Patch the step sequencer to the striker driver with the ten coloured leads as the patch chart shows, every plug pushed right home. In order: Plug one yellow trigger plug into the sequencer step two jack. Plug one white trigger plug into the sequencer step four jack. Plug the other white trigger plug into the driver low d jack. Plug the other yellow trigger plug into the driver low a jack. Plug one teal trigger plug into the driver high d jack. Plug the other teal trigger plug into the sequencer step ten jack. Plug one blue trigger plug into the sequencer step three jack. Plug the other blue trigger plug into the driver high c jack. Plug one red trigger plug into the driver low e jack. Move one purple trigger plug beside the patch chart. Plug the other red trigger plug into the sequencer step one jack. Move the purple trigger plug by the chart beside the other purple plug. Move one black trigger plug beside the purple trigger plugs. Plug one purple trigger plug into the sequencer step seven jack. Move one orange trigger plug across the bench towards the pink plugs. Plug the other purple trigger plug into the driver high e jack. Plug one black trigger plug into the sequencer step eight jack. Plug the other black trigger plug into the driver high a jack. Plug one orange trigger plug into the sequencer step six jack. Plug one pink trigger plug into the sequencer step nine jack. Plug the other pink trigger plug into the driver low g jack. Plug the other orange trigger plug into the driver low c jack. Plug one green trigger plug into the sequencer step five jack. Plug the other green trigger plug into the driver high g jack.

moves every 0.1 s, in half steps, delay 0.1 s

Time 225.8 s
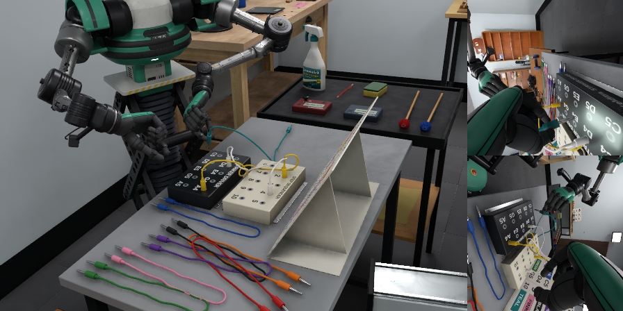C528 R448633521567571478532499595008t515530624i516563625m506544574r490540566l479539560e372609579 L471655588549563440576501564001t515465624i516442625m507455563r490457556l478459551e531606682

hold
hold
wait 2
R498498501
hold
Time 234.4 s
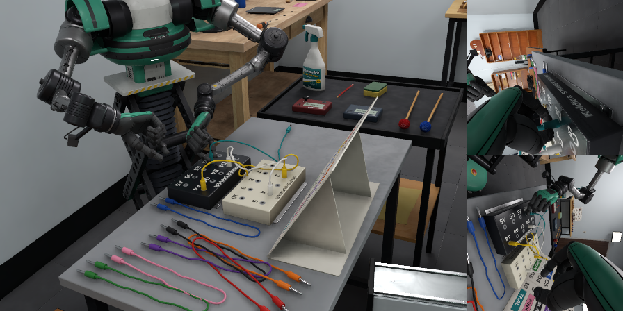C528 R447633521567571477532500595008t515530624i516563625m506544574r490540566l479539560e372609579 L472671587551560439577500564001t513465624i520442626m506455563r490458556l478458551e527616684

L498496504t500501499i498499499
L494486509t500502500i499498500
L489470515t502504501i499496500m500500503r500500503l500502503
L482452520m500501504r500501504l500501503e509480499
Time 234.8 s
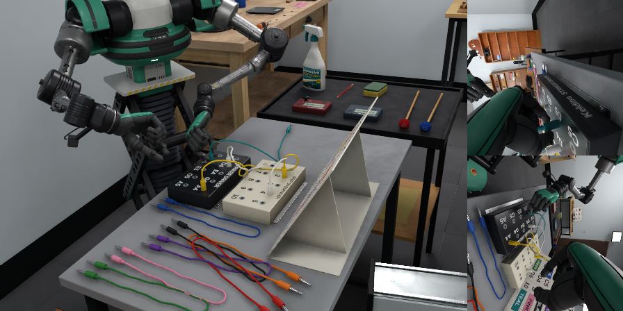C528 R447633521567571477532500595008t515530624i516563625m506544574r490540566l479539560e372609579 L471671588551561439577499564005t512467623i515439626m506455563r490458556l478458551e527615684

L484434523501502502500t503502501i500498500m500501508r500502507l501502506e517466500
L495418525505506504500l501501503
L521420531513514508500r500500504
L552432544522528514500m500500502r500500502l500500502
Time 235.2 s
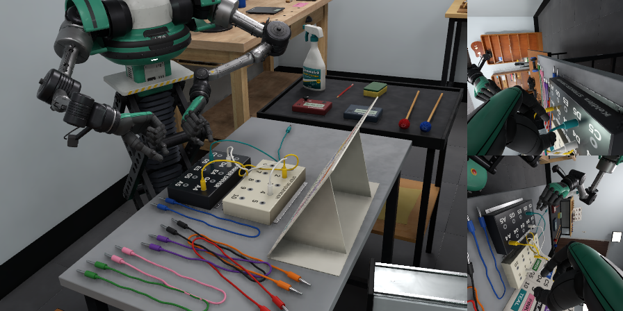C528 R447633521567571477532500595008t515530624i516563625m506544574r490540566l479539560e372609579 L469656593548563439579500562009t515470625i515436626m506457571r490460563l479460556e533605687

L567456551526534516500m500500502r500500502
L566478550523530516500m500500502
L559496544521526513500m500500502r500500502l500500502
L555504538520522511500
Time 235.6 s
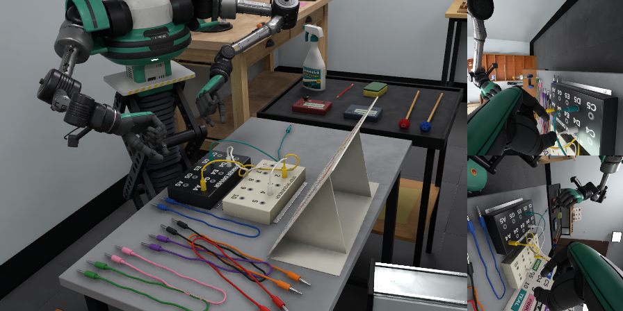C528 R447633521567571477532500595008t515530624i516563625m506544574r490540566l479539560e372609579 L479649602531575441589499546009t515470625i515436626m506457572r490459565l478460558e540589700

L553508532517518508500
L552512530516514506500l501501501
L550514531516514506500e499492530
L558518538519518506500e499524544
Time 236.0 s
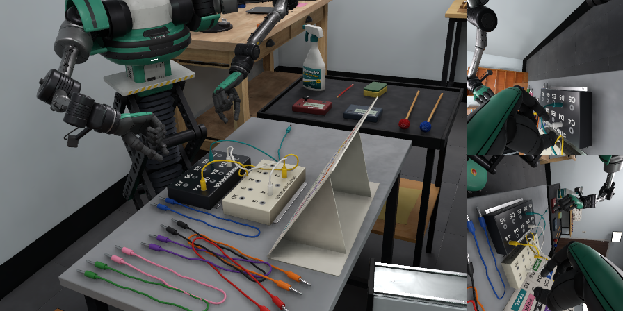C528 R447633521567571477532500595008t515530624i516563625m506544574r490540566l479539560e372609579 L489651609519583447594500533009t515470625i515436626m506457574r490459566l478460560e541576708

L571524551523526506500
L584528559528532505500
L586528562531532506500
L588528561531532506500
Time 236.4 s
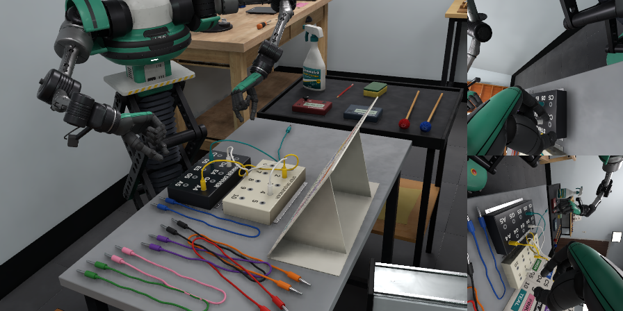C528 R447633521567571477532500595008t515530624i516563625m506544574r490540566l479539560e372609579 L503655620507591459599500516009t515470625i515436626m506457574r490459566l479461560e540581716

L588530561531532503500
L586532562530532499500e504500473
L586534562533532495500e504498463
L585540561534534493500e502502450
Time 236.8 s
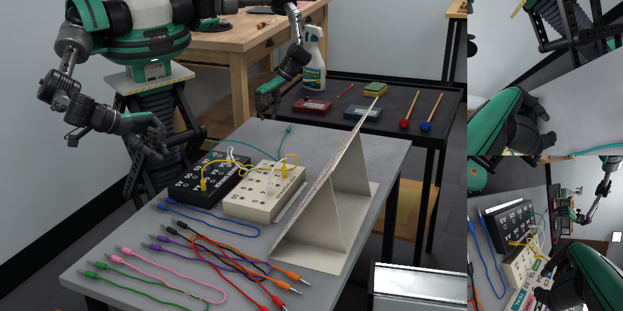C528 R447633521567571477532500595008t515530624i516563625m506544574r490540566l479539560e372610579 L522662635497598480600501490009t515470625i515436626m506457574r490459566l479461560e541582712

L580548557536536492500e500508440
L567546549530532491500
L549540537525524490500
L530524523516516491500
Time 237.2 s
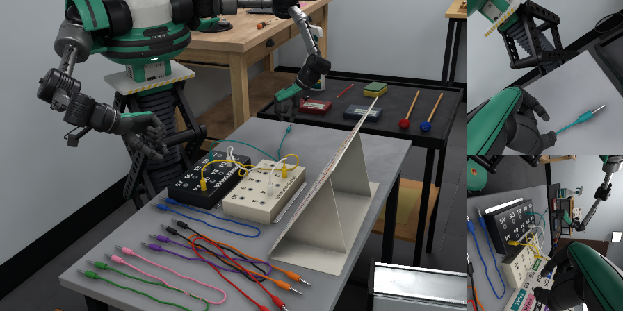C528 R447633521567571477532500595008t515530624i516563625m506544574r490540566l479539560e372609579 L536670645498600499595502470009t515470625i515436626m506457574r490459566l479461560e541584704

hold
L503502505503502498500
hold
hold
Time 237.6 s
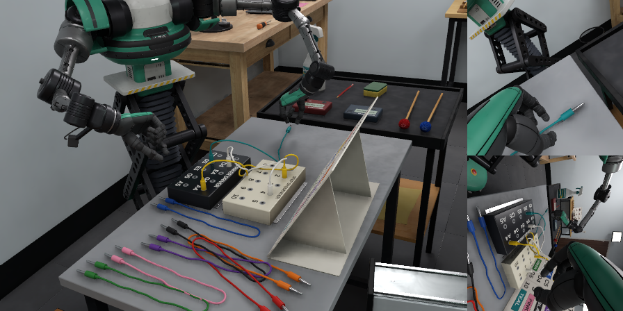C528 R447633521567571477532500595008t515530624i516563625m506544574r490540566l479539560e372609579 L539673648501600506593501463009t515470625i515436626m506457574r490459566l479461560e540585701

L496512512499498498500
L492524527499496498500
L489532541499496498500
L491534543499494498500
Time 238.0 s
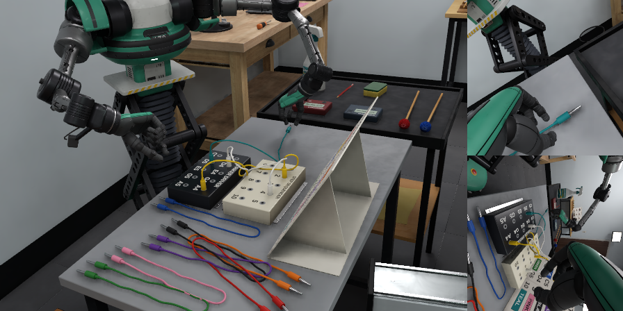C528 R447633521567571477532500595008t515530624i516563625m506544574r490540566l479539560e372609579 L539676652502600506594500465009t515470625i515436626m506457574r490459566l479461560e540585703

L491536530
L495534513
L498526501
L500518500e500502490
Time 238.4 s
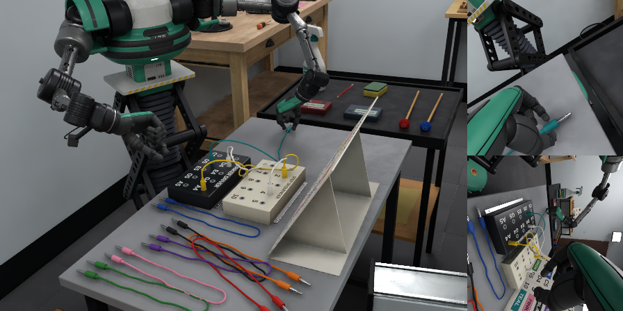C528 R447633521567571477532500595008t515530624i516563625m506544574r490540566l479539560e372609579 L537684657502600506594500467009t515470625i515436626m506457574r490459566l479461560e540588707

hold
hold
Lt500499500i499500500
hold
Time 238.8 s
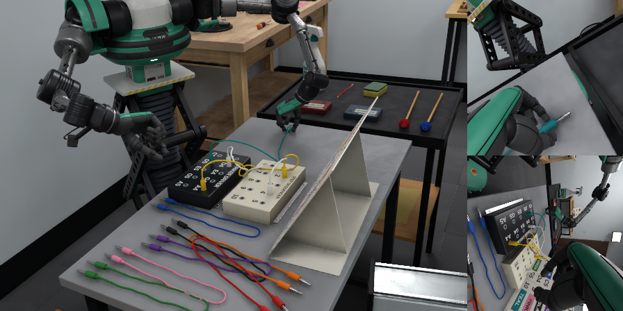C528 R447633521567571477532500595008t515530624i516563625m506544574r490540566l479539560e372609579 L537684657502600506594500467008t515470625i516437626m506457574r490459566l479461560e540588706

Lt500496500i500503500
Lt500494500i500505500
Li501506500
Lt500494500i501507500
Lt500499499i501505499
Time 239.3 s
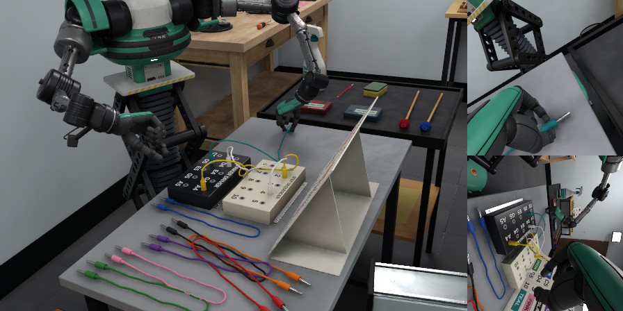C528 R447633521567571477532500595008t515530624i516563625m506544574r490540566l479539560e372609579 L537684657502600506594500467003t515466625i515439626m506457574r490459566l479461560e540588706

Lt500494498i501508497r500500499l500500499
Lt501489496i502513495m500500497r500500497l500500497
Lt501484495i502516494
Lm500500497r500500497l501500497
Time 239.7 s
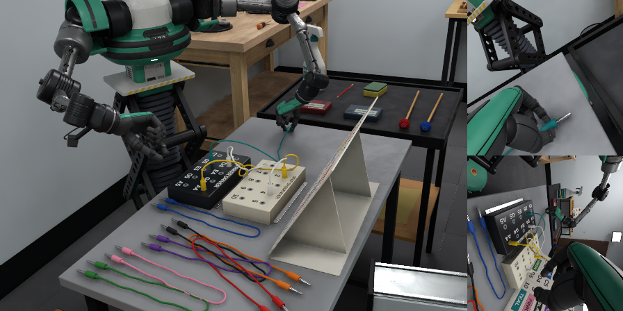C528 R447633521567571477532500595008t515530624i516563625m506544574r490540566l479539560e372609579 L537684657502600506594500467001t515465624i516441626m506457573r490459565l479461559e540588706

Lt502485495m500500497r500500497l501499497
Lm500500497
Lm500500497r499500497l500500498
Lm500500497r499500497l500500498
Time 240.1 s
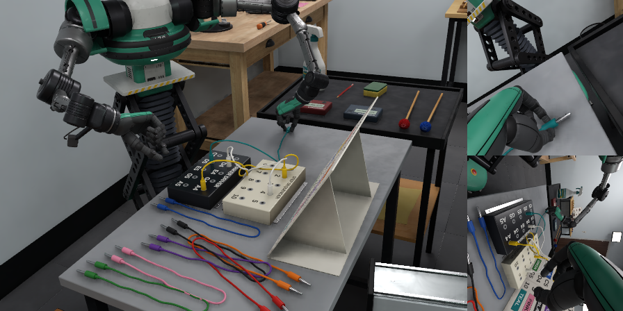C528 R447633521567571477532500595008t515530624i516563625m506544574r490540566l479539560e372609579 L537684657502600506594500467000t515464624i516441625m506457569r491460561l479460555e540588706

L501506497509500496500
L501506494522500493500m500500497r500499497l500499498
L500506493531500489500
L499506491534500486500
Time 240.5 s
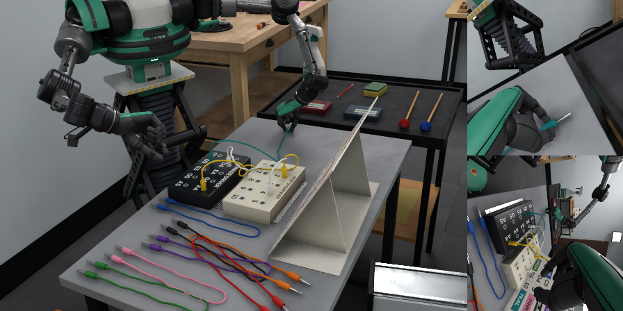C528 R447633521567571477532500595008t515530624i516563625m506544574r490540566l479539560e372609579 L537684657504599513594500467000t515464624i516441626m507456566r490460558l479460553e540588702

L496506491537500487500m500499498r500499499l500499499
L496506491537500487500
L497508492539500486500
L497508492539500486500r500499499l500499499
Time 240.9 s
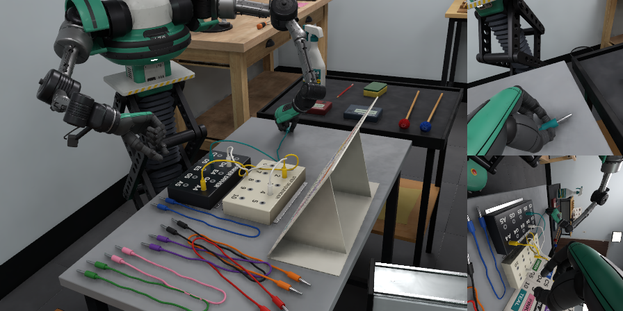C528 R447633521567571477532500595008t515530624i516563625m506544574r490540566l479539560e372609579 L537684656513592537594500467001t516464624i516441626m507455564r490458557l478459551e538591689

L497510492539500486500e465530424
L497510492537500487500e459534429
L498510494534500489500e457538440
L499510496528500491500
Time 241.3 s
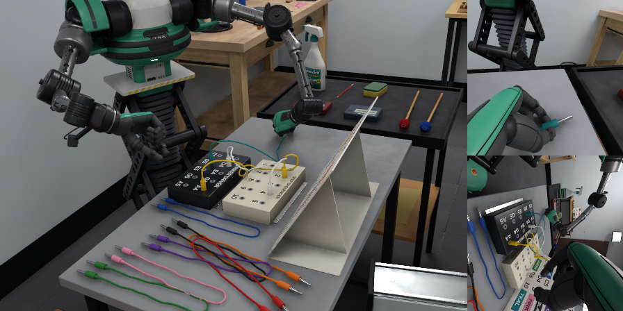C528 R447633521567571477532500595008t515530624i516563625m506544574r490540566l479539560e372609579 L536684655521575562595500467001t517464624i516441626m507455563r490458556l478458551e529598672

L498508497517502493500
Lt499486495
hold
hold
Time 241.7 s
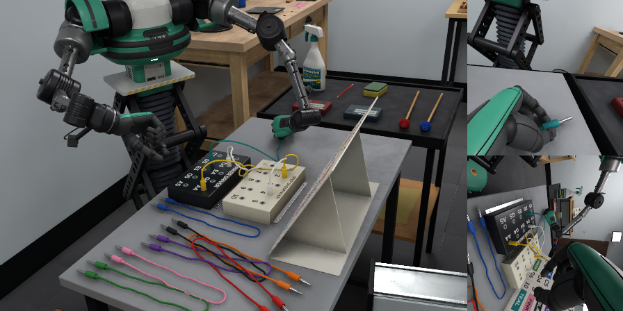C528 R447633521567571477532500595008t515530624i516563625m506544574r490540566l479539560e372609579 L536685655524568570594500467001t517464624i516441625m507455563r490458556l478458551e525601668

hold
hold
L500500500
hold
hold
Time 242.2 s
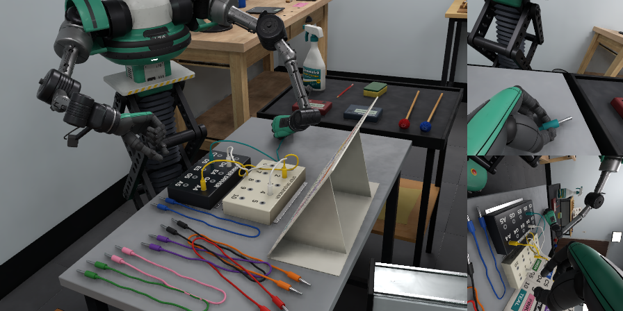C528 R447633521567571477532500595008t515530624i516563625m506544574r490540566l479539560e372609579 L536684655525568569594500467001t517464624i516441625m507455563r490458556l478458551e526601668

hold
L500500500
Lt498486495
hold
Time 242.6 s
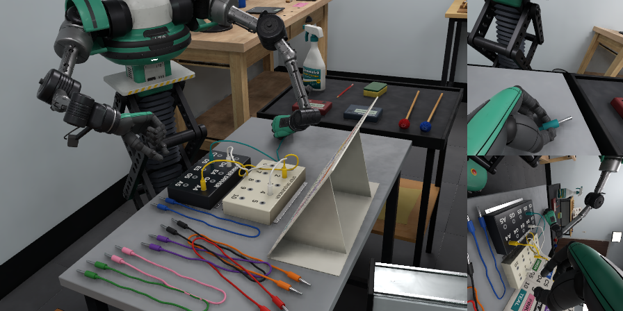C528 R447633521567571477532500595008t515530624i516563625m506544574r490540566l479539560e372609579 L536684655525568569594500467001t517464624i516441625m507455563r490458556l478458551e526601668

hold
L500500500t499490497i502510497
Lt500497499i501503499
Lt500501500i500499500
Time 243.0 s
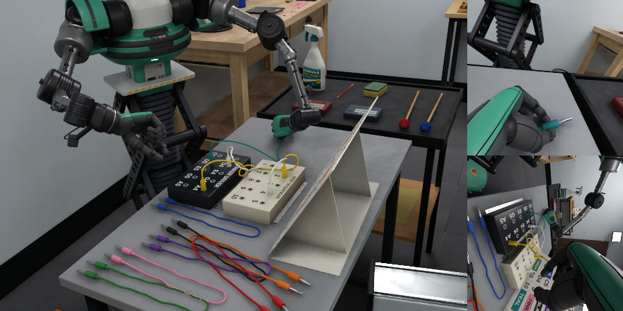C528 R447633521567571477532500595008t515530624i516563625m506544574r490540566l479539560e372609579 L536684655525568569594500467001t516465624i516441626m507455563r490458556l478458551e526601668

Lt500501500i499499500
Lt500502500i499498500
Lt500502500i499498500
Lt500503500i499496500
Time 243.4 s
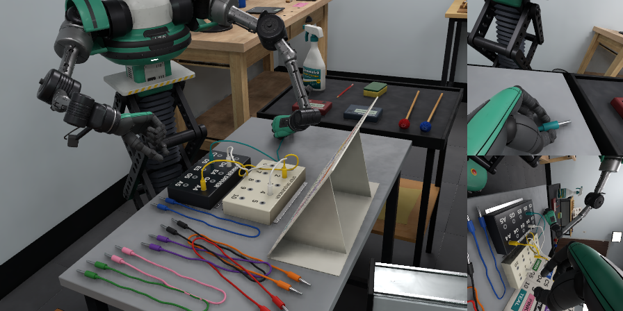C528 R447633521567571477532500595008t515530624i516563625m506544574r490540566l479539560e372609579 L536684655525568569594500467005t516467625i515439626m507455563r490458556l478458551e526601668

hold
hold
Li500498500
L500496500
L500484500
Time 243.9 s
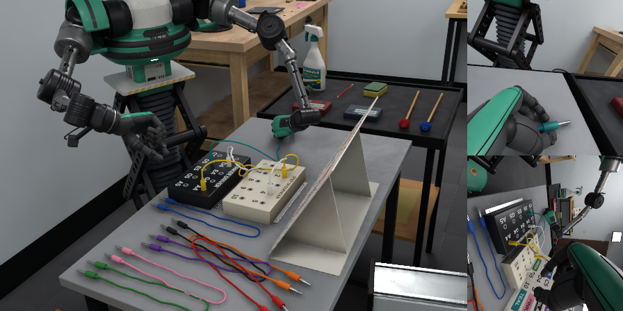C528 R447633521567571477532500595008t515530624i516563625m506544574r490540566l479539560e372609579 L536684655525568569594500467009t516470625i515436626m507455563r490458556l478458551e526601668

L503464501496500501500i500501500m500500502r500501502l500501502
L504432499486500505500m500503504r500501504l500501503
L506412498477500509500t499500500m500501507r500503505l501502506
L507420495465498512500m500500504r500501506l501501503e544424572
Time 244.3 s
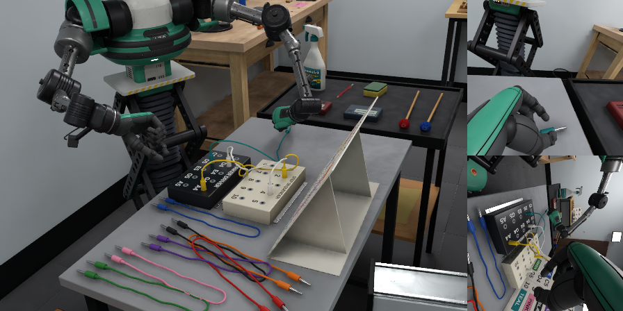C528 R447633521567571477532500595008t515530624i516563625m506544574r490540566l479539560e372609579 L537672654523575563594500466008t516470625i515436626m507458567r490459560l478459554e533590676

L508444494457498515500m500500503
L510468490450498519500m500500502r500499503l500500502
L512490489446500520500r500500502
L512514489446500520500m500500502r500500502
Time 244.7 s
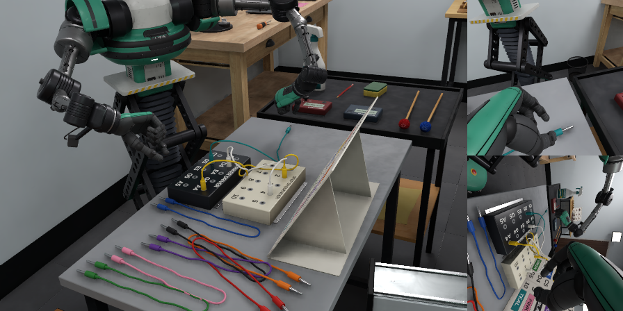C528 R447633521567571477532500595008t515530624i516563625m506544574r490540566l479539560e372609579 L538665651513592538594500467008t515470625i515436626m507457570r490459564l478460556e538582688

L512530492451500517500m499500502l500500502
L507540495463500513500m499500502
L505538497477500509500m500500502
L502524499489500505500m500499502l500501501
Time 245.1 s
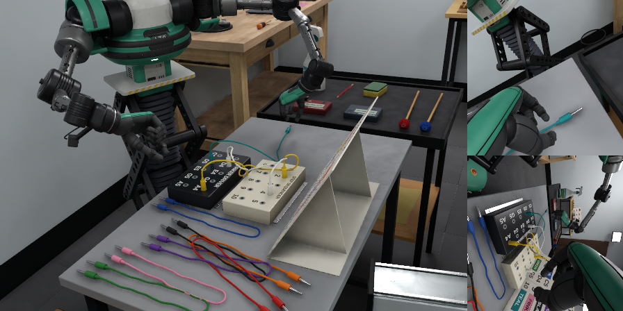C528 R447633521567571477532500595008t515530624i516563625m506544574r490540566l479539560e372609579 L539672649503600508594500467008t515470625i515436626m506457572r490460566l478460559e540584701

hold
hold
L499500503l501500500
L493508512e501492504
L489518522499502498500e501498516
